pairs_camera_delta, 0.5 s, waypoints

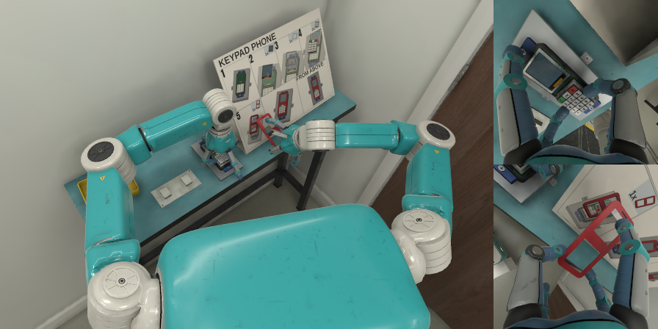R 99 -64 1012, -35 2 94, 80 -52 31, 42, tips 0 -27 122, 75 0 121, 0 28 123, -75 0 121. L -76 -19 1024, -4 57 82, 78 -49 38, 33, tips 0 23 111, 89 0 114, 0 -23 112, -90 0 114. Base. Camera 855, 4 -58 -82

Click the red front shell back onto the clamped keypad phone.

R: position x=+0 y=+0 z=+0 grip=-15 thumb thumb_x=+0 thumb_y=+17 thumb_z=-8 index index_x=+0 index_y=+0 index_z=+0 middle middle_x=+0 middle_y=-25 middle_z=-10 ring ring_x=+0 ring_y=+0 ring_z=+0 | L: position x=+0 y=+4 z=+6 grip=-15 thumb thumb_x=+0 thumb_y=-3 thumb_z=-1 index index_x=-1 index_y=+0 index_z=+0 middle middle_x=+0 middle_y=+4 middle_z=-2 ring ring_x=+0 ring_y=+0 ring_z=+0 | base forward=+0 left=+0 turn_left=+0.0
